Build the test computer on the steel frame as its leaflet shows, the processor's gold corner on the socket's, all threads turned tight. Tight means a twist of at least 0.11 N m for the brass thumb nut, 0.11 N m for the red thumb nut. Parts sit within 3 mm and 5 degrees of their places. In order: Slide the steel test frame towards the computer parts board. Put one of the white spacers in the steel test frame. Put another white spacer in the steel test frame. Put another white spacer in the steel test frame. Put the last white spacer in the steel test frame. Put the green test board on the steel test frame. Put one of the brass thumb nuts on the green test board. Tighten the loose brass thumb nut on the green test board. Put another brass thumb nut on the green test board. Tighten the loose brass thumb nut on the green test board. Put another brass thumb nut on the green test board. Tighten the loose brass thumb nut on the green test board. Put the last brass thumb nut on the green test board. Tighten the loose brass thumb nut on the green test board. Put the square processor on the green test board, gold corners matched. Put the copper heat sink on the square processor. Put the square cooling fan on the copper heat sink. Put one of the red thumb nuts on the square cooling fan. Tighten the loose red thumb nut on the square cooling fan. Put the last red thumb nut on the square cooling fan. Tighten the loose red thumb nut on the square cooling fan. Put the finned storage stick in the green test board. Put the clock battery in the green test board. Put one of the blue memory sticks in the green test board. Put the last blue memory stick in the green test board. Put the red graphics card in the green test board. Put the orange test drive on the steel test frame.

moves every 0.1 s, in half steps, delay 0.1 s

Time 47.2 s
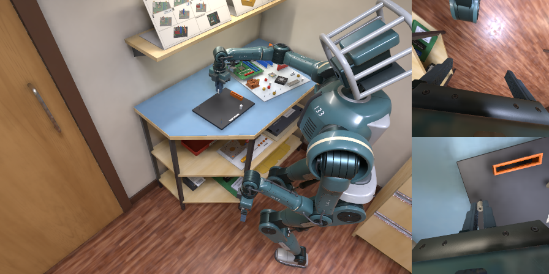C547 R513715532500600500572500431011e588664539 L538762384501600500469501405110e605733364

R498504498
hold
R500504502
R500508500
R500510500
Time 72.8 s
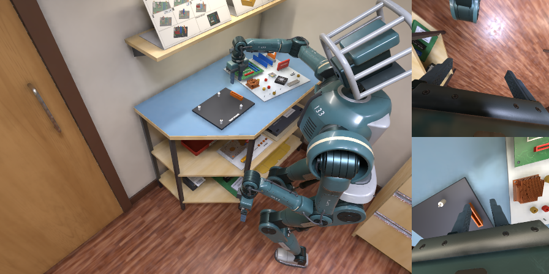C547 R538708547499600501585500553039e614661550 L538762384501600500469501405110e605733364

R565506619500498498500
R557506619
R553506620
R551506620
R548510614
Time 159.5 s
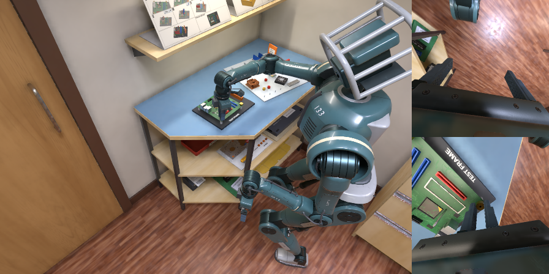C547 R514714477500600500525500403016e572669524 L538762384501600500469501405110e605733364

R500502502502582498500
R500502502500608500500
R500502502500620500500
R500502502500624500500
R500502502500626500500e499518494
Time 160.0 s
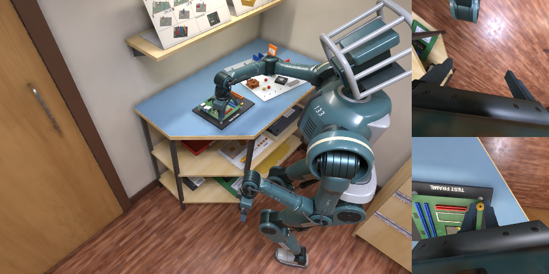C547 R514714477501600500438500422016e572671524 L538762384501600500469501405110e605733364

R500502502502626500500e500504498
R500502502502626500500
R500502502500624500500
R500502502500624500500
R500502502502624500500
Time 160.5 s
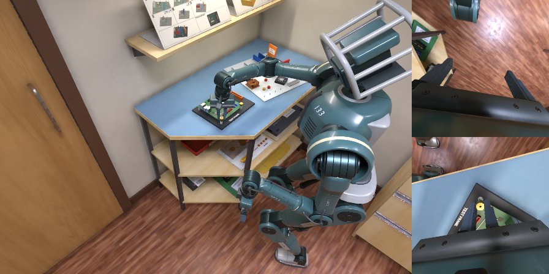C547 R514714477500600500402500522016e572673523 L538762384501600500469501405110e605733364

R500502502502624500500e500488504
R500502502500624500500
R500502502500626500500
R502502502500626500500
R502502502500624500500e500500500
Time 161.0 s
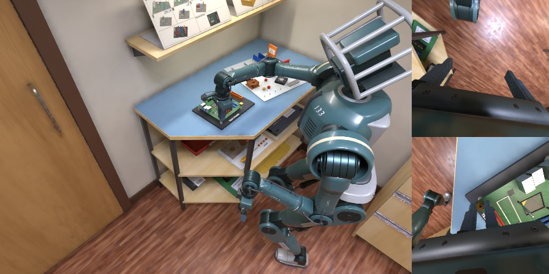C547 R514714477500600500476500597016e572673523 L538762384501600500469501405110e605733364

R502502502500624498500e498488502
R500502502500624498500
R502502502502626500500
R502502502502626500500
R502502502500624500500e500496502
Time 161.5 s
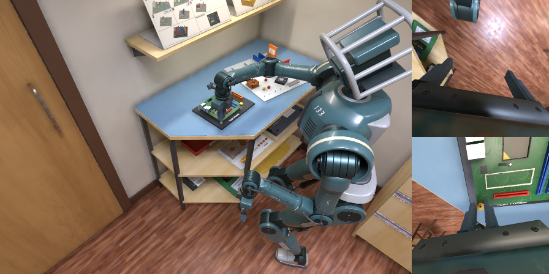C547 R514714477500600500577500564016e572673523 L538762384501600500469501405110e605733364

R500502502500624498500
R500502502500624500500
R500502502500614500500
R500502502502596500500
R500502502502558500500
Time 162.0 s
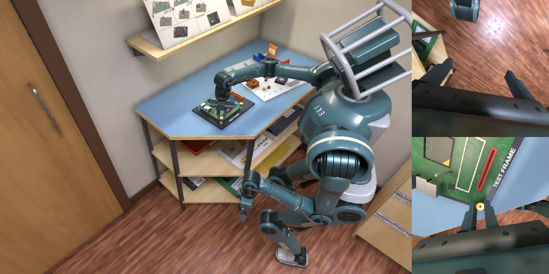C547 R514714477500600500597500476016e572673523 L538762384501600500469501405110e605733364

R500502502500522500500
R500502502500504500500
hold
R500502502500496500510
R500502502500474500507
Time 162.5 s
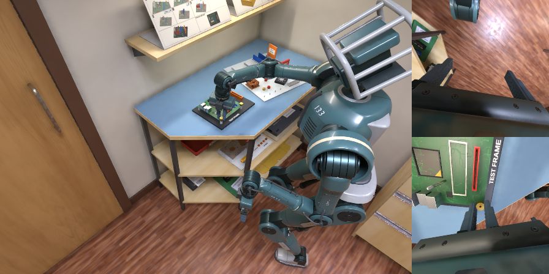C547 R514714477501600500591500459021e572674523 L538762384501600500469501405110e605733364

R500500500500446500500
R500498498500414500500
R500500498500390500500
R500500500500380500500
R500500500500378500500
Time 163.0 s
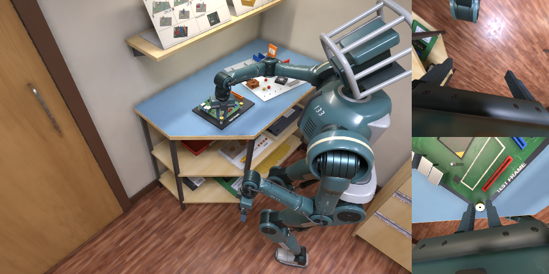C547 R514715477501600500597499524023e572672523 L538762384501600500469501405110e605733364

R500500500500378500500
R500500500500378500500
R500500500500378500500
R500500500500378500500
R500498500500378500500
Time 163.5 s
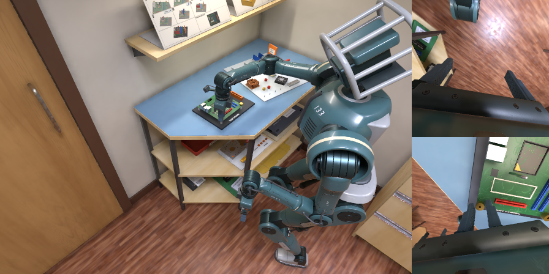C547 R514715477501600500513500599023e572669524 L538762384501600500469501405110e605733364

R500498500500376500500
R500500500500376500500
R500502500500378498500
R500500500500378498500
R500498498498378500500
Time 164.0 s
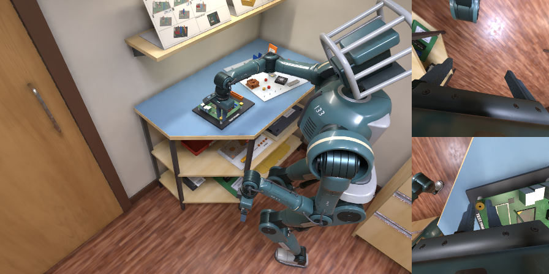C547 R514715477501600501417501556023e572666524 L538762384501600500469501405110e605733364

R500500500498378500500
R500502500500378500500
R500500500500378500500
R500498500500378500500
R500500500500378500500
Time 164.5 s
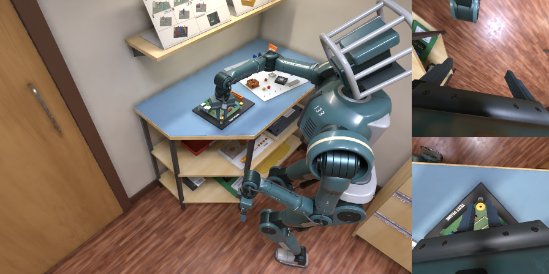C547 R514715477501600500407501463023e572665525 L538762384501600500469501405110e605733364

R500500500500376500500
R500500500500378500500
R500500500500378500500
R500500500500378500500
R500500500500386500500
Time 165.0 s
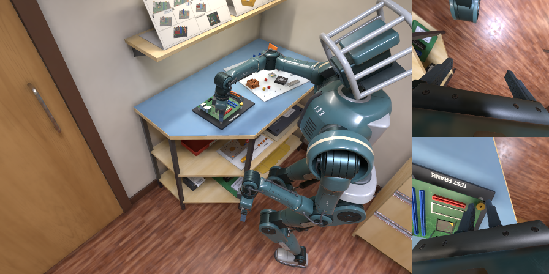C547 R514715477500600500501500400023e572663525 L538762384501600500469501405110e605733364

R500500500500426500500
R500500500500470498500
hold
R500500500500500500500
hold
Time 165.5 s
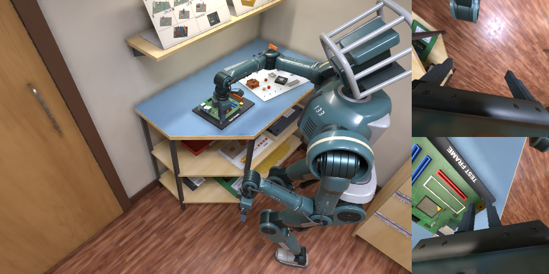C547 R514715477501600500534500406023e572663525 L538762384501600500469501405110e605733364

R500500500
R500500500500504500485
R500500500500524500500
R500500500500548500500
R500500500500582500500
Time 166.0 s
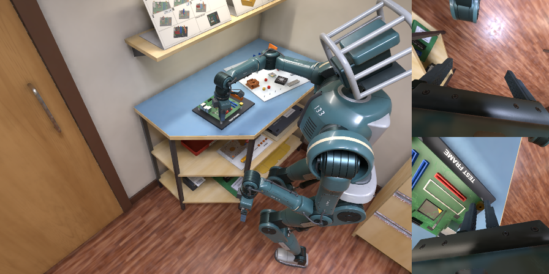C547 R514715477501600500518500402016e572663525 L538762384501600500469501405110e605733364

R500500500502608500500
R500500502502622500500
R500500502500624500500
R500500502500624500500
R500500502500624500500
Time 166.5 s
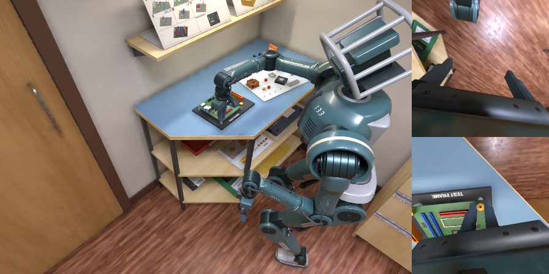C547 R514715477501600500424501435016e572664525 L538762384501600500469501405110e605733364

R500500502502626500500
R500500502502626500500
R500500502502626500500
R500500502500626500500
R500500502500626500500
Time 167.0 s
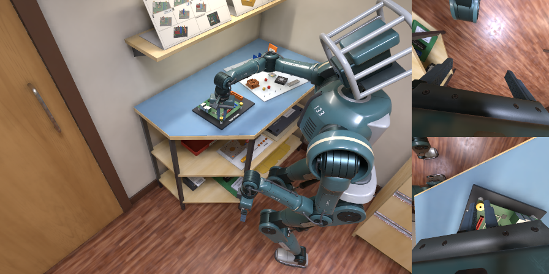C547 R514715477501600500408501540016e572666525 L538762384501600500469501405110e605733364

R500500502502624500500
R502500502502624500500
R502500502500624500500
R502500502500626500500
R502500502500624500500
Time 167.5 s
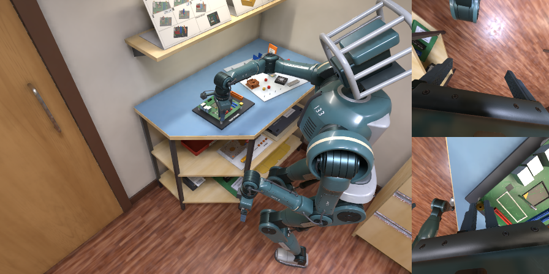C547 R514715477500600500495500600016e572668524 L538762384501600500469501405110e605733364

R502500502500626500500
R502500502500624498500
R502500502500626498500
R502500500500624500500
R502500500502624500500
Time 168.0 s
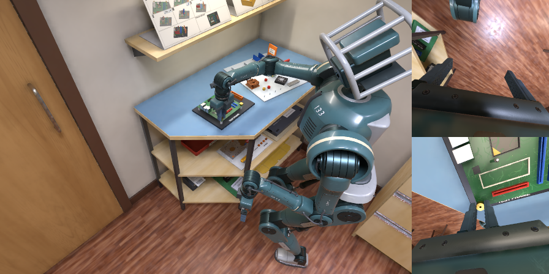C547 R514715477500600500587500549016e572671524 L538762384501600500469501405110e605733364

R502500500502624500500
R502500500500616500500
R502500500500602500500
R500500500500564500500
hold
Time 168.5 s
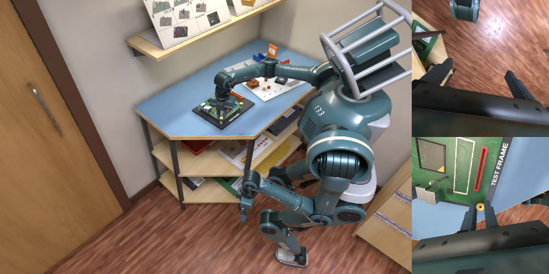C547 R514715477500600500592500461016e572674523 L538762384501600500469501405110e605733364

R500500500500504500500
hold
R500500500500496500510
R500500500500474500507
R500500500500448498500
R500500500500416498500
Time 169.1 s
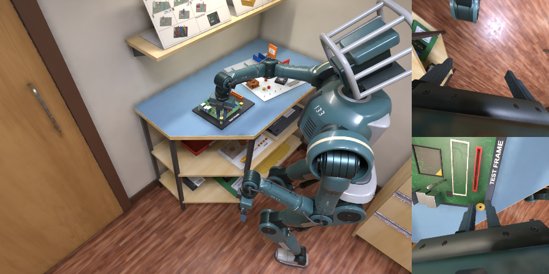C547 R514715477500600500594500465023e572674523 L538762384501600500469501405110e605733364

R500500500500392500500
R500500500498380500500
R500500500498378500500
R500500500500378500500
R500500500500376500500
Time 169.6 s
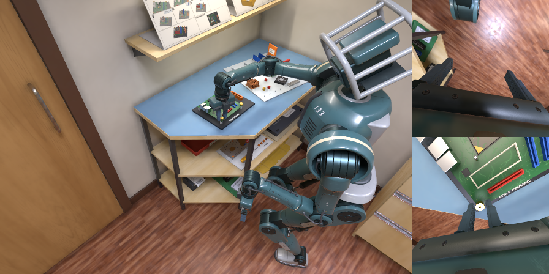C547 R514715477501600500578499563023e572670524 L538762384501600500469501405110e605733364

R500500500500376500500
R500500500500378500500
R500500500500378500500
R500498500498376500500
R500500500498378500500
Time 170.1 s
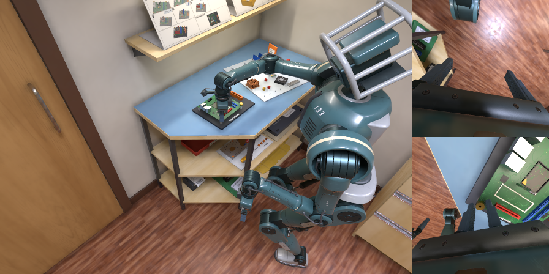C547 R514715477501600501479500598023e572668524 L538762384501600500469501405110e605733364

R500500500500378500500
R500500500500378500500
R500498500500378500500
R500500500500378500500
R500500500500378500500
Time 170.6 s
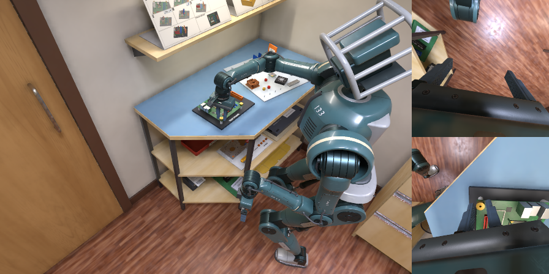C547 R514715477501600500404500527023e572665525 L538762384501600500469501405110e605733364

R500500500500378500500
R500500500500378498500
R500500500500376498500
R500500500500378500500
R500500500500378500500
